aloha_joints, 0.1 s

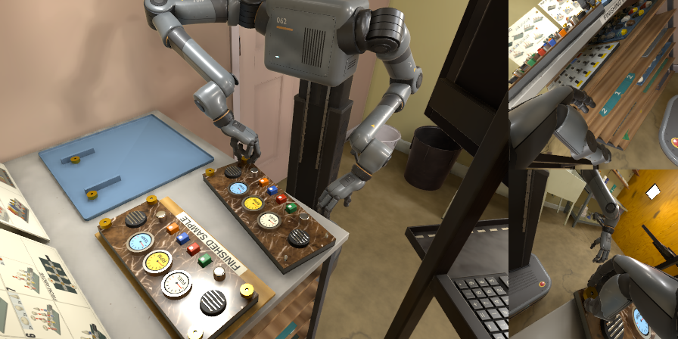R joints 77 61 -97 128 100 -35 -44, 368 -29 927, 1 0 -100, -36 93 -1, 17, tips 16 30 123, 25 65 124, 6 63 123, -13 42 57. L joints -52 17 -9 132 32 -47 -37, 251 250 782, 0 0 -100, -87 50 0, 80, tips 17 2 123, 28 -94 124, 6 -95 125, -17 -96 121. Torso joints 738. Base. Camera 1061 503 1533, -65 -47 -60, -59 81 1
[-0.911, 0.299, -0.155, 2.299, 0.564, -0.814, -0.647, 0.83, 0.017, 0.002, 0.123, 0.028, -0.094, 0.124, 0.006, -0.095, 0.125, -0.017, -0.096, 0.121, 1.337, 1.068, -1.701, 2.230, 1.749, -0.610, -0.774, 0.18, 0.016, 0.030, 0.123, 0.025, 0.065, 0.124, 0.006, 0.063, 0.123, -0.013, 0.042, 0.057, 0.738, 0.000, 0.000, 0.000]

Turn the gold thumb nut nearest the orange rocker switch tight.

[-0.908, 0.300, -0.155, 2.292, 0.568, -0.810, -0.650, 0.84, 0.016, 0.001, 0.123, 0.028, -0.094, 0.124, 0.006, -0.095, 0.125, -0.016, -0.095, 0.121, 1.350, 1.089, -1.765, 2.272, 1.596, -0.506, -0.566, 0.03, 0.020, 0.058, 0.111, 0.024, 0.050, 0.119, 0.006, 0.051, 0.118, -0.013, 0.041, 0.058, 0.740, 0.000, 0.000, 0.000]
